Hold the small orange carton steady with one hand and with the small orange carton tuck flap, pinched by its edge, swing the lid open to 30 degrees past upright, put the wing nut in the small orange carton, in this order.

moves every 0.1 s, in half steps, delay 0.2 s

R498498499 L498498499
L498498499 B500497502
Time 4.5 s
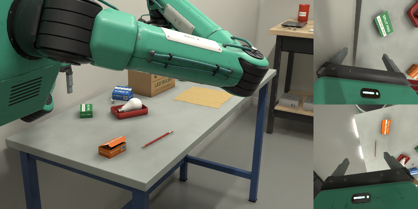C520 R507583552500600501413500549110e552561477 L406625627500600500587500451110e409605541

B499490506
B497479512
B496468518
B495459524
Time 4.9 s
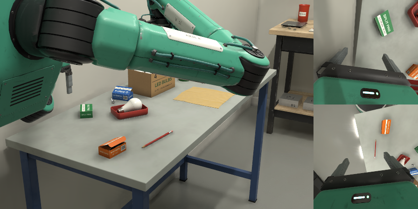C520 R507583552500600500412500548110e553561477 L405625626500600500588500453110e409605540

B495452529
B494444533
B494438536
B494435538
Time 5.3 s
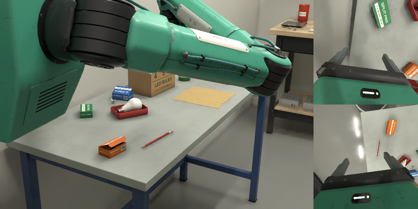C520 R515583548500600501409500541110e565561477 L408625614500600500591500459110e417605530

B494433539
B493433539
B493435538
B494438536
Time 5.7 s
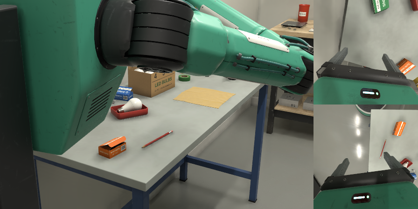C520 R528583545500600501405500531110e584561480 L413625598500600500595500470110e432605516

B494442534
B494449530
R494498498 B495456526
B496465521
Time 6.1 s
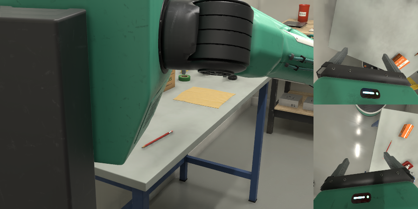C520 R539583544500600501402500520110e603561485 L420625584499600500598501481110e447605504

B497475515
B499486508
B500494504
B501496505
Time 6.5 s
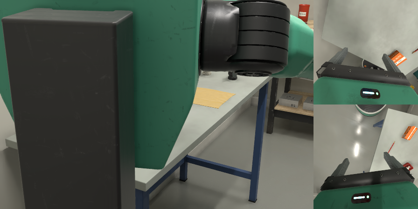C520 R545583543500600501401500515110e613561489 L424625577499600500599501486110e456605498

B502492510
B503485516
B504479522
B505474528
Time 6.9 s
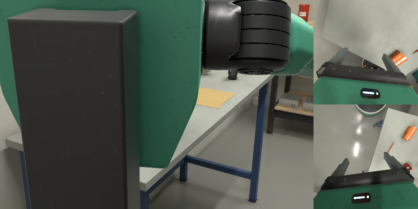C520 R544583545500600501401500512110e614561492 L422625576500600500599500488110e458605497

B506469533
B508464539
B509459544
B511454550
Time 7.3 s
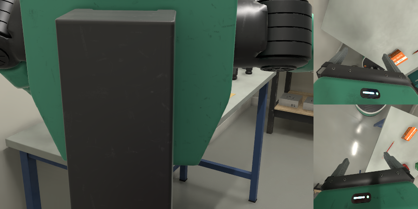C520 R545583550500600501400500504110e619561503 L421625570500600500600500497110e462605496

B512451554
B513447558
B513443562
B514439566
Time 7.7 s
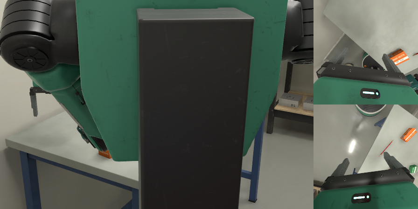C520 R544583561500600501401500488110e624561524 L418625562500600500599500513110e470605494

B515437568
B517434572
B517432574
B518431576
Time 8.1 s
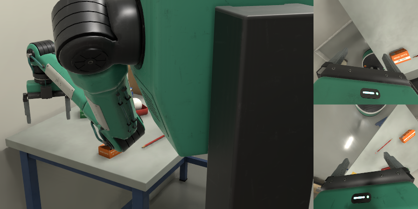C520 R540583574500600501405500469110e626561553 L417625549500600500595500532110e481605494

B518430577
B518429578
B518427580
B519428579
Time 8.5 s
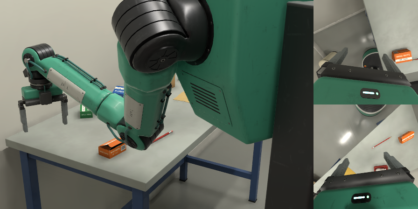C520 R533583588500600500415500448110e621561587 L418625536500600500585500553110e493605496

B519428578
B518429577
B517431576
B517432575
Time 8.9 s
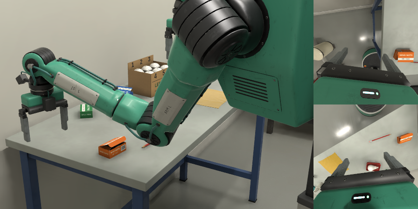C520 R522583600499600500430500429110e608561620 L423625522500600500570500572110e505605502

B517434572
B516436570
B515439567
B514443562
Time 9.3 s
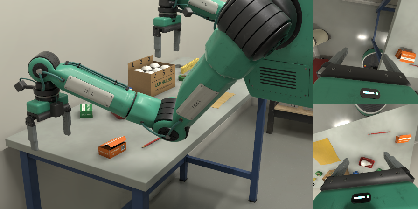C520 R509583609499600500447500415110e589561647 L430625511500600500552500585110e515605509

B513446558
B512450555
B511454551
B509458545
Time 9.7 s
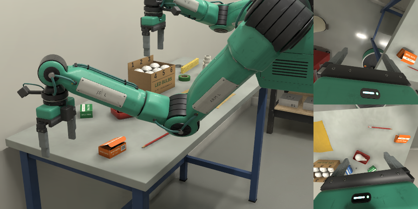C520 R498583614499600500464500407110e568561667 L438625503500600500535500594110e522605517

B508464539
B507468535
B506473529
B504479523
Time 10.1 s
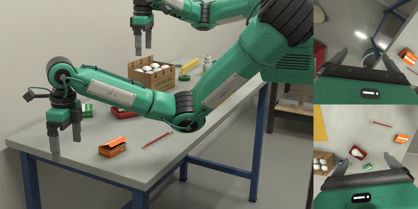C520 R489583616499600500476500403110e550561678 L444625498500600499523501597110e526605524

B503485517
B502490511
B501495505
hold
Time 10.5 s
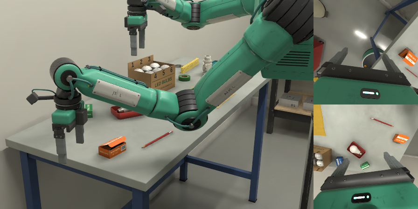C520 R484583617499600500483500402110e541561683 L447625496500600499516501599110e528605527

hold
R502506490496508499500e499494502 L487496499501504509497
R501516486493516497497e502486507 L471494503502508518493
R502524479489522496500e502486507 L459494505501512524500
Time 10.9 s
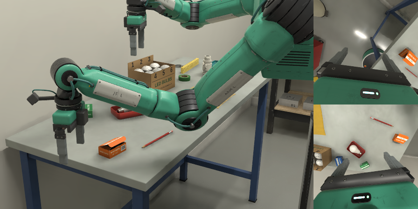C520 R484583616499600500483499402110e539561684 L447625496499600500516501599110e528605528

R500530472485528494496e502496505 L453492510502516529495e505510487
R501534470483532493500e504512500 L461494511499520530500e513518484
R501534470485532494500 L477498515498524527496e525526480
R501534470485532494500 L496502520498528523500e535536471
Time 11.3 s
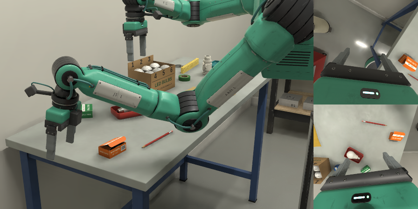C520 R484589612503599490465492407105e540559686 L438624498481598501526504596098e528606527

R501532470483530493497 L512504524496530520497e544540466
R499532470483530495500 L521508528495532517500e547540467
R499534470484532496500 L525510529493534517496e549540457
R501534470485532494500 L527508530493534517500e547534463
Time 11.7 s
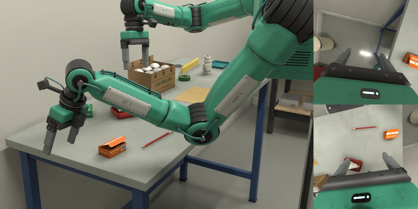C520 R483597605504597477443484419102e542565685 L438624503466594504545513589091e536613521

R499532470485530494496 L527508530493534517496
R498532471485530494500 L527508530493534517500
R498532471483530493500 L527508530494534515496
R498534471483532493500 L529508531494534515500
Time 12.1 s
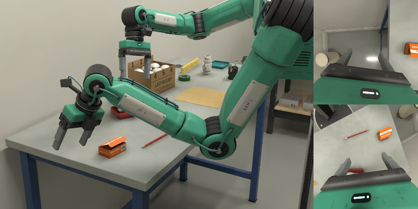C520 R483605599501594466425478437098e545572684 L443626509456589509563524574083e547621514

R497534471485532494496 L529508531493534517497
R497532471484532496500 L529508531493534517500
R498532471484530496500 L529506531493534517496
R498532471483530493500 L529506531493534517500
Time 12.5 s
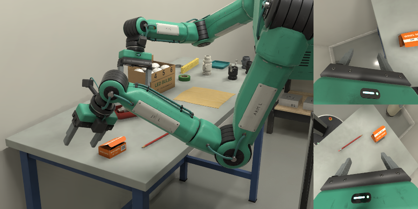C520 R482612593497589455412476459094e549579682 L448628516449584516576536554076e557626510

R497532471483532493496 L528508533493534517496e537512478
R496532473485532494500 L528508533494534515500
R496532473485532494500 L529508531494534515497
R496532473485532494500 L529506531493534517500
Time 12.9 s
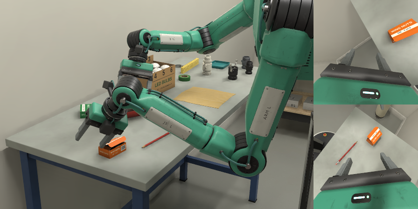C520 R481620587489583446404477484090e554586681 L454630523444579525582548531068e567629505

R498532473484532496497 L531506531493534517496
R498532473484530496500 L531508531495534517500
R496532473485530494500 L531508531495534517496
R495532474483532493500 L531506531493534517500e524502466
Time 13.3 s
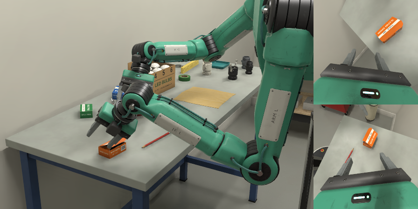C520 R480627582479577440402481510087e559593678 L460632531443574535580559507061e574631497

R495532474483532493496 L531508530493532517496
R497534475485532494500 L532508532495534517500
R497534475485532494500 L532508532496534516497
R495532474484532496500 L531508530494534515500
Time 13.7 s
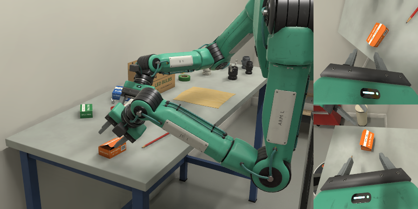C520 R478634576469571437407489534083e564601673 L466634538444569546571569485053e580631489

R494532476485530494497 L531508530494532515500
R497524480489524496500 L525504525497526514500e502498473
R498516488493516497500 L518502516498518510500e502498484
R500508494496508499500 L510500508498510506500
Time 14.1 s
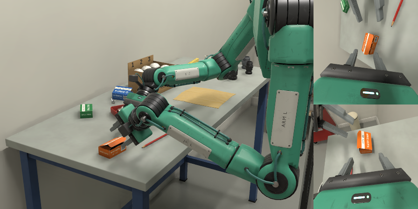C520 R477642571458566438416498555080e571610667 L473635545448565556557575466050e581630479

L506500502499504502497
L502500501500500500497
hold
hold
